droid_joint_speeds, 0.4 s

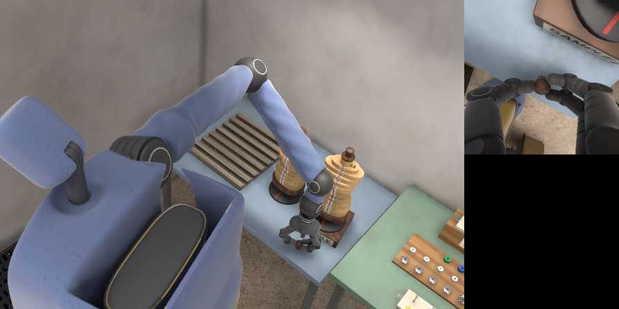R joints -25 84 -119 105 56 -14 -118, -313 -665 30, 0 0 -100, -97 -22 0, 17, tips 0 -22 157, 15 17 160, -15 17 160. Torso joints 796. Base. Camera -451 440 1645, 26 -63 -73, -90 -44 7

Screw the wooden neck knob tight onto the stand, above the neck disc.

[-0.03, 0.37, 0.00, 0.29, -0.10, 0.22, -0.37, 0.99, 0.000, -0.005, 0.002, 0.000, 0.000, 0.000, 0.000, 0.004, 0.000, 0.000, 0.000, 0.000, 0.000]
